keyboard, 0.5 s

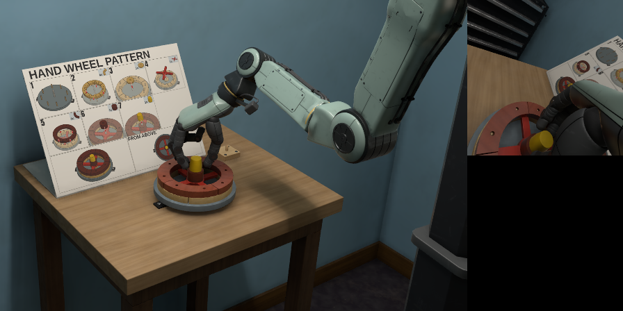R -40 762 1471, 0 100 1, -100 0 -3, 32, tips 19 30 148, 31 82 150, 9 82 150, -14 48 80. Base. Camera 854, 3 45 89, 100 -6 0

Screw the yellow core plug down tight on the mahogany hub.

> s1 q45
